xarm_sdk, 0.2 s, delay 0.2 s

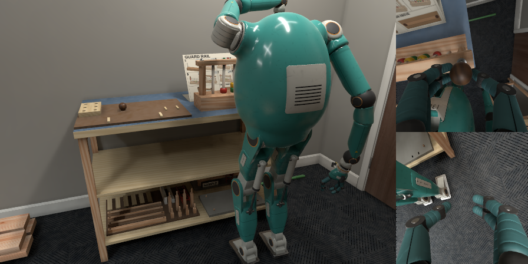R -99 -324 413, 30 13 -94, -24 -95 -21, 39, tips 0 -29 145, 12 28 147, -12 28 147. L 329 -211 1114, 0 0 -100, -27 -96 0, 33, tips 0 25 145, 12 -25 146, -12 -26 146. Base. Camera -1053 707 1237, 89 -29 -37, -31 -95 -1
right.set_servo_cartesian([-98.9, -324.0, 413.3, -167.6, -14.7, -17.7])
right.set_gripper_position(266)
right.move_thumb(0.0, -28.8, 145.5)
right.move_index(11.5, 27.7, 146.7)
right.move_middle(-11.5, 27.7, 146.7)
left.set_servo_cartesian([328.9, -211.2, 1113.8, 179.9, -0.1, -15.4])
left.set_gripper_position(225)
left.move_thumb(0.0, 25.1, 145.2)
left.move_index(11.5, -25.0, 146.3)
left.move_middle(-11.5, -25.8, 146.4)
base.move(0.0, 0.0, 0.0)

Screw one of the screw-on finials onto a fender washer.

right.set_servo_cartesian([-99.2, -324.1, 413.3, -167.6, -14.7, -17.7])
right.set_gripper_position(267)
right.move_thumb(0.0, -28.5, 145.2)
right.move_index(11.5, 28.0, 146.2)
right.move_middle(-11.5, 28.0, 146.2)
left.set_servo_cartesian([332.8, -213.6, 1104.5, 179.9, -0.1, -15.5])
left.set_gripper_position(126)
left.move_thumb(0.0, 12.2, 141.2)
left.move_index(11.5, -14.3, 143.4)
left.move_middle(-11.5, -14.4, 143.5)
base.move(0.0, 0.2, 0.0)
